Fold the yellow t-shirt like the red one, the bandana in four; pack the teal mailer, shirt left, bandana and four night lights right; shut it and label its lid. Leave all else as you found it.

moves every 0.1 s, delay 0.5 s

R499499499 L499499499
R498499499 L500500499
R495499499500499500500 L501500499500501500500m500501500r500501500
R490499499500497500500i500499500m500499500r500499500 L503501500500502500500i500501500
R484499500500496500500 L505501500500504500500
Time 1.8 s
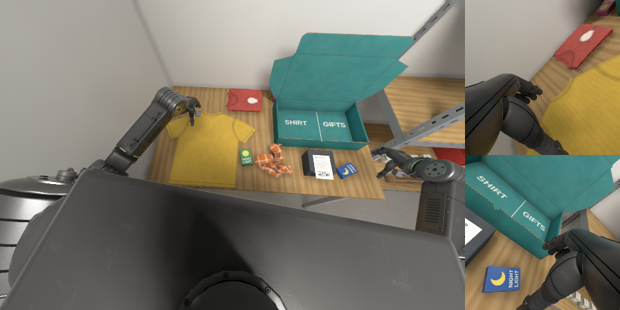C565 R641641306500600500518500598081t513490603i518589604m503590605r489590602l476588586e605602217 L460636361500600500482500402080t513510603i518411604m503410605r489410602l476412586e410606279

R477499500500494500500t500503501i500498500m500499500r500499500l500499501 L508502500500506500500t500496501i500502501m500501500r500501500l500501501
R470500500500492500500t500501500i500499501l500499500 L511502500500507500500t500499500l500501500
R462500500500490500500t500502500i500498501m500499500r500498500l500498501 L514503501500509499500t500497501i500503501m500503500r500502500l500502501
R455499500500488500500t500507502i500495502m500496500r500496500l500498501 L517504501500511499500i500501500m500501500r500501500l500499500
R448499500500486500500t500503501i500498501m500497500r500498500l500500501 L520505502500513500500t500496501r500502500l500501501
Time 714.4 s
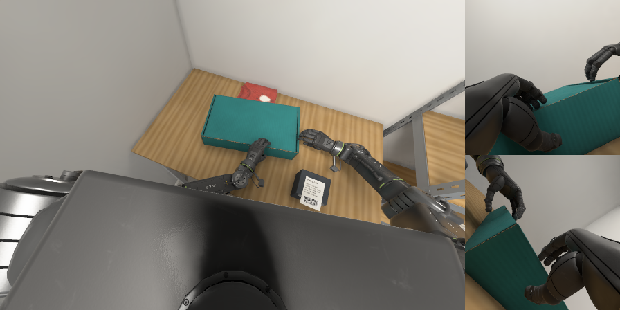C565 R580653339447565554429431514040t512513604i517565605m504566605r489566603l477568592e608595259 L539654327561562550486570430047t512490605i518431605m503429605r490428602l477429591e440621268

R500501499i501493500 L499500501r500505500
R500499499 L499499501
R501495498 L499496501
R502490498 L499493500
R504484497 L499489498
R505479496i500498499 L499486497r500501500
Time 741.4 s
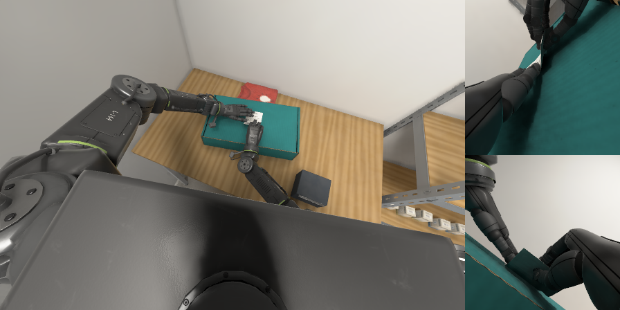C565 R523646355517546587509411545000t512536603i516543605m504544604r490541601l477541591e555622247 L506660370526596513405527485025t546412561i522378580m504370584r485379583l467397571e438574321

Li500502502r500498496
L500502499i500501501m501503503r500498497
Lt502502501i500502502
Li500501500m501503504
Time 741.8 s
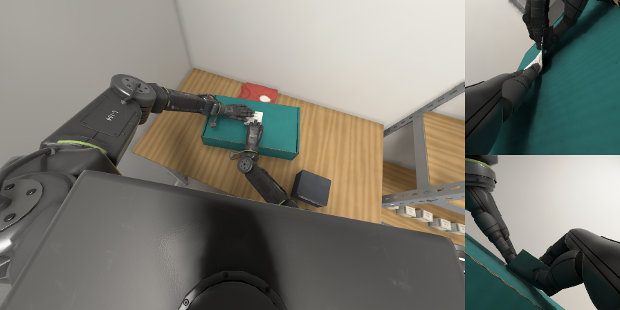C565 R523646355517546587509411545000t512536603i516543605m503545604r490541601l477541591e555622247 L506660370525596513405527485025t546412562i523378580m503370584r485379583l467397571e438574321

Li500502501
hold
Lt503502501i500501500m500503503
Li500501499m500502502
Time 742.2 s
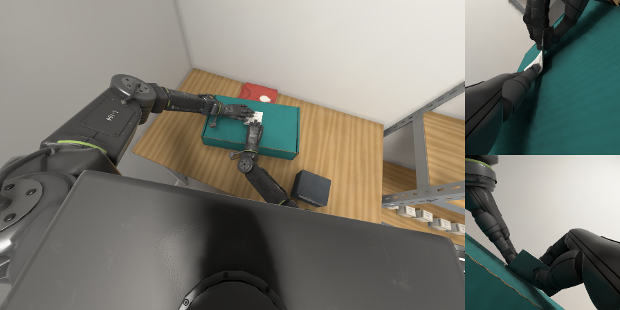C565 R523646355517546587509411545000t512536603i516543605m502545605r490541601l477541591e555622247 L506660370525596513405527485025t546412562i522379581m504370584r485379583l467397571e438574321

Lt504502501i500501499m500503503
Li500500499
Rt501511496i500489495m501498499 Li500500498m500504504
R500499499501500500500t500504499i500496499m500499500 Lt502501501i500499497
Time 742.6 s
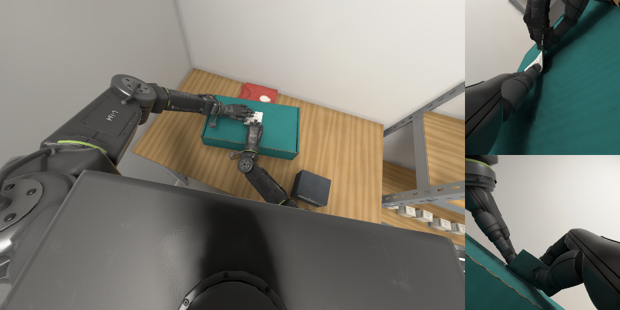C565 R523646355517546587509411545000t512536603i516543605m503545605r490541601l477541591e555622247 L506660370525596513405527485025t547413562i523380582m504370585r485379584l467397571e438574322

Rt500499500i500501500m500501500r500501500 L500502498i500499497
R500498499t500499500i500501500r500502500l500502500 Lt500501501i500498495m500504505
Rt500501500i500499500m500499500r500499500l500501500 L500501499t498500501i500498496
R500498497t500501500i500500499m500501500r500501500 L500501499i500497494r500499498
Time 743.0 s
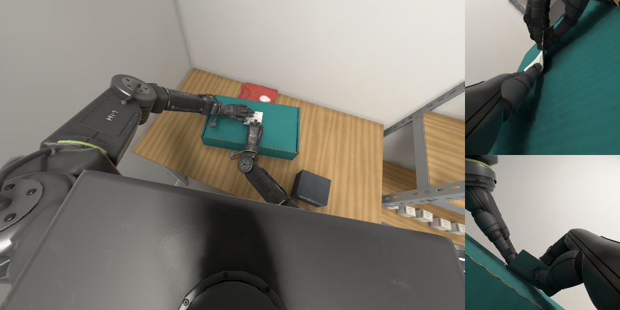C565 R523646355517546587509411545000t512536603i516543605m503545605r490541601l477541591e555622247 L506660370525596513405527485026t548414562i523379582m504371585r485379584l467397571e438574321

R500498496t501499499i500502499m500503500r500502500l500502500 Lt500500501i500498494
R499498493501500499500t501494499i500511500m500506500r500509500l501506500 L500502499i500498495r500499499
R499497490t501498499i501504500m500501500r500505501l499506500 Lt498500500i500502502r500499498
R498497486500499500500t501496499i501505500m500504500r500507501l499510501e505502491 Li500504506r500499498
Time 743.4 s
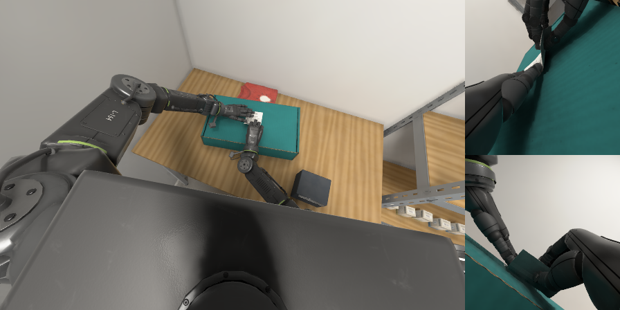C565 R523646355517546587509411545000t511534604i516545605m503546605r490542601l477542591e555622247 L506660370525596513405527485027t548414563i523378580m504370584r485379583l467397571e438574321

R497496483498499501500t501498499r500505501e505503487 Lr500499498
R496496480497500501500m501503500 Lt499500501i500501502m498505505r499498497
R497497478496500501500l501502500 Li499501501m497505505
R499497479495500501500t501500500 Lm497505505r499498496
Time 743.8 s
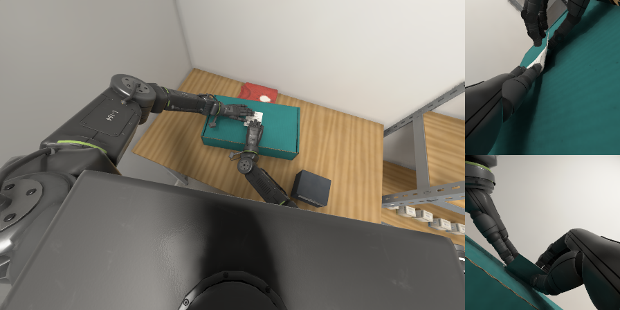C565 R523645353517545587509411544011t512527604i516550605m503550605r489547601l477546591e555622246 L506660370525596513405527485027t548413563i523376576m504370585r485379583l467397571e438574321

R502497482495500501500t501500500 Lt501500500i499501502r499498496
R508497485495500501500 Li500501502r499498496
R514498486494500501500t500501500 Lm497505506r499498495
R521498486493500501500 Li501500500m496505506r499497494
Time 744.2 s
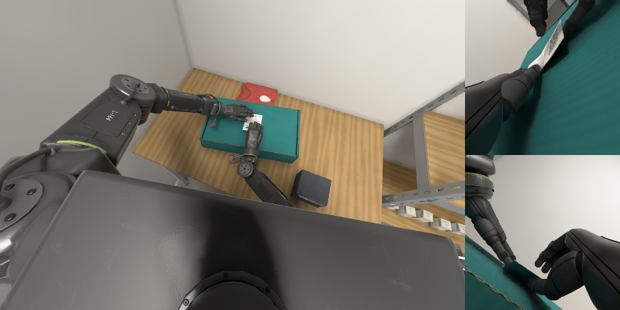C565 R522644349517547587509412546016t513524604i517553605m503553605r489553602l476554592e556623242 L506660370525596513405527486025t545413563i523378580m506371585r486379583l467397571e437574321

R525498485493500501500 Lm496506506r500499498
R526498486494500502500t499501500 Lm496505506r500501502
R526499488494500502500t499501501e516497483 Lm496506506
R524499490495501501500e515497487
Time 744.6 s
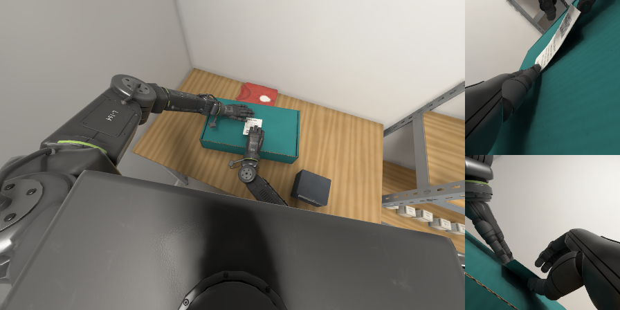C565 R523644343516553584510415552016t513524604i517553605m504553605r489553602l477555592e557623236 L506660370525596513405527486025t546413563i522379581m505371585r485379583l467397571e438574322

R522500492495501501500 Lm496507507
R520502494496501500500t500501500 L500503500i500501500m496506506
R519503496497500501500 L500502499
R517504498497500500500 Li500502501
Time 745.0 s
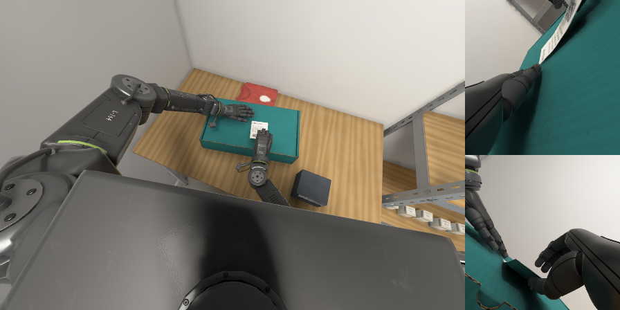C565 R531643338515559579511420558015t513525604i517553605m504553605r489553602l477555592e561623228 L506660370525596513405527486026t546413563i523378580m504370585r485377580l467397571e438574322

R515504499
R512503499498500500500t496500500 L500502500i500502502m497507507
R508502499t495499500
Rt494499499 Li499502503
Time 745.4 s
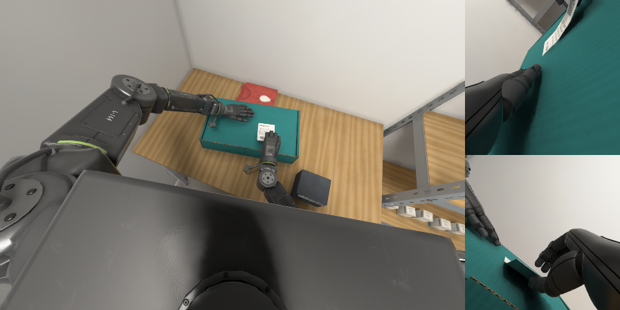C565 R538644336515564575512423563015t513526605i517553605m504553605r489553602l477555592e566622223 L506660370525596513405527486025t546413563i523379580m504371585r485378582l467397571e438574322

R503500499
Rt497499500 Li499503503m499508508
Rt501500500 Li499503503
Li499502503
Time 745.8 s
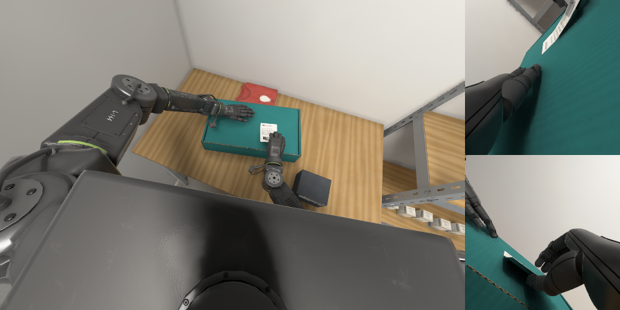C565 R542645335514566574512425565014t517527605i517553605m504553605r489553602l477555592e569621222 L506660370525596513405527486025t546413563i523379580m502370584r485378582l467397571e438574322

Li500501502
Li499502503m500507508
hold
R499500500
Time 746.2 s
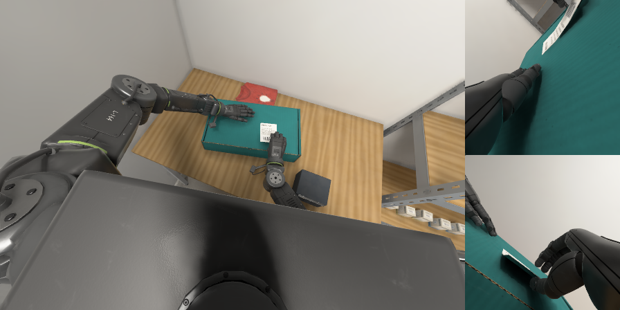C565 R543645335514566574512425565015t511526604i517553605m504553605r489553602l477555592e569621222 L506660370525596513405527486025t546413563i522380581m502371585r485378582l467397571e438574322

Li499503503m500507507
Lm500506506
hold
Lm500508507
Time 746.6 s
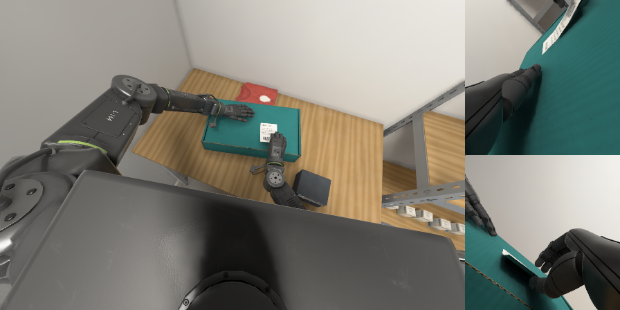C565 R543645335514566574512425565014t512526604i517553605m504553605r489553602l477555592e569621222 L506660370525596513405527486025t546413563i523379581m503371585r485378582l467397571e438574322

Lm501508508
hold
Rr500501500l500501500 L499502499m501508508
R500499500 L500500498
Rt500498500i500501500m500501500r500502500l500501500 L502497497i499503504
R500499501r500501500 L504493495
R500498501t500497500i500502500m500503500r500502500l500502500 L507491492i499502502m501507507
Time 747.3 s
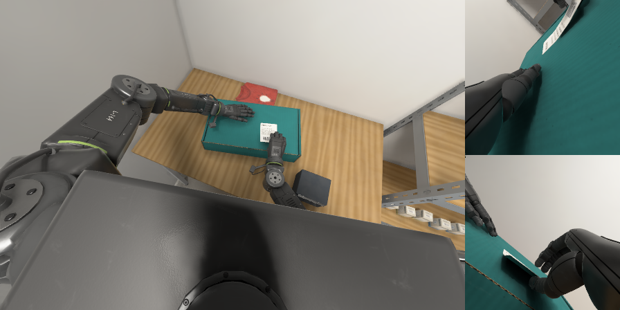C565 R543645335514566574512425565014t512526604i517553605m504553605r489553602l477555592e569621222 L506660370525596513405527486025t546413563i523380581m503371585r485378582l467397571e438574322

L510492489i500502502m502506506
R500497500t500497500i500503500m500503500r500503500l499503500 L513494486499499501500i501498498
L514496483i501497497m502503503
R501498500t501497500i500503500m500503500r500503500l500503500 L515497481m501500500
R501498501 L515497479499499500500m501498498
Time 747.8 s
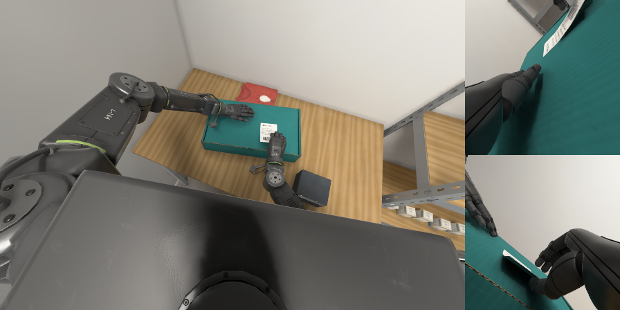C565 R543645336514566573512425565017t512524604i517554605m504554605r489555602l477556592e569621222 L507659369525596513405527485022t546413563i522382584m502374589r485378582l467397571e437573322

Rt500497500i500503500m500503500r500503500l500503500 L515498478m500495495
R500498501 L515498477499499501500m500494494
R500498500t500497500i500503500m500503500r500503500l500503500 L514499478499499501500m499495495
R500497501 L514499479
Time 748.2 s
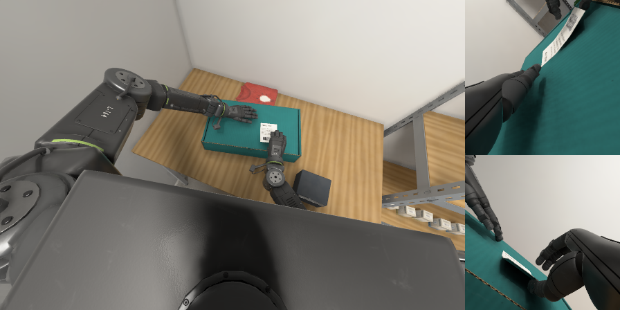C565 R543645336514566574512425565023t512521604i517557605m504557605r489558602l477559592e569621222 L511657365524596513405526484020t546413563i522380582m504379593r485378582l467397571e436571322

Rt500498500i500503500m500502500r500502500l500503500 L512502482
L510506485
R500498500t500498500m500501500r500501500 L507508489
L505508492
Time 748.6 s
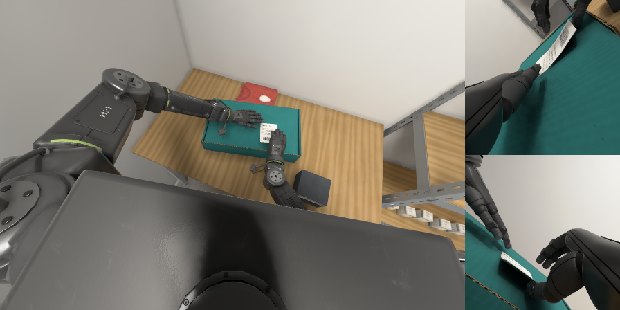C565 R543644336514566574512425565029t513519604i517560605m504560605r489561602l477562592e569621222 L516656358523597512405525483023t546413563i522380582m504373588r485378582l467397571e436571322

L503504495
hold
hold
hold
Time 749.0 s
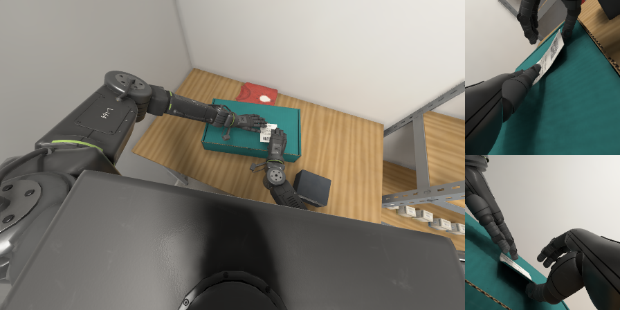C565 R543644337514566574512425565034t512516604i517563605m503563605r489563602l477565592e569621223 L520658352523597511405524482024t546413563i522380582m504372586r485378582l467397571e436572322

L500500499
L500502499m501500500
L500504499
L500505499i500499499
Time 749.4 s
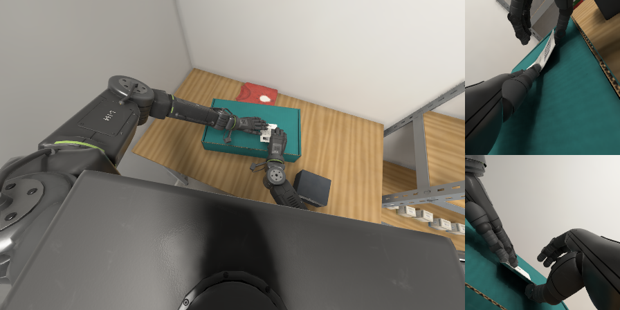C565 R543643337514566574512425565035t512515604i517563605m503563605r489563602l477565592e569621223 L521659351523597512405525482025t546413563i522380582m503371585r485378582l467397571e437575321

L500505499i500499499
L500504499i500500499m501502502
Li500501501m501503504
L500503499i500502502r501501501
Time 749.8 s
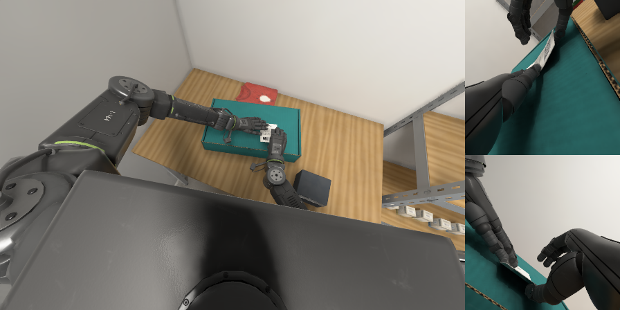C565 R543643337514566574512425565035t512515604i517563605m503563605r489563602l477565592e569621223 L521659351523597512405525482025t546413563i522379581m503370585r485378582l467397571e437575321

L500504499i500502502
Li500502502m501504505
Li500501501m501505505
L500504499i500503502m501505506r501501502
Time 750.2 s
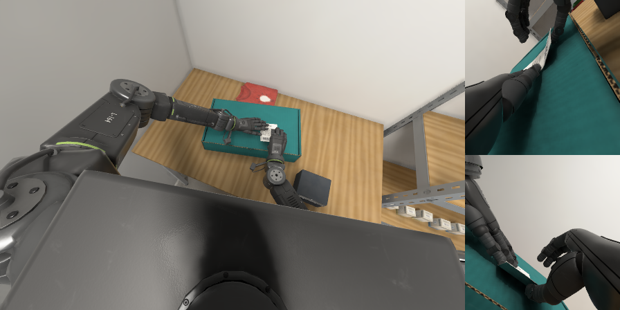C565 R543643337514566574512425565036t512515604i517563605m503563605r489563602l477565592e569621223 L521660351524596512405526482027t546413563i522378579m503369583r485378581l467397571e437576321

L500505499i500502501m501505506
Li500503502m501506506
Li500502500r501500500
Li500502501m501506506r500500501
